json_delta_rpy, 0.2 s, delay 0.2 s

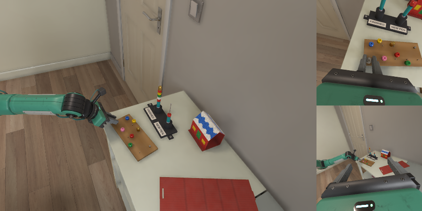R 447 -105 382, 45 88 -17, 89 -45 4, 110. L 542 468 38, 63 19 -75, 29 -96 0, 17. Base. Camera 557 -127 737, 20 67 -72, 97 -22 7

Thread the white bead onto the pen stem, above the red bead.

{"left": {"position": {"x": 33.0, "y": -9.0, "z": 29.7}, "rotation": {"roll": -0.1, "pitch": 0.1, "yaw": -1.8}, "grip": 0.00}}
